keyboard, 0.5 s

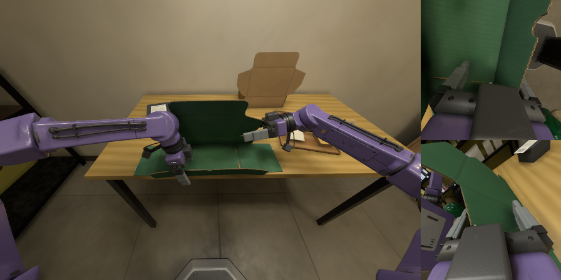R 122 318 383, -97 26 -3, 7 36 93, 94. L -86 437 305, 21 98 -1, 1 -2 -100, 93. Base. Head -1 43. Camera 455, 0 68 73, 100 0 0

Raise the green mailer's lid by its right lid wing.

R> a5 f3 w99 k6 e9 j1
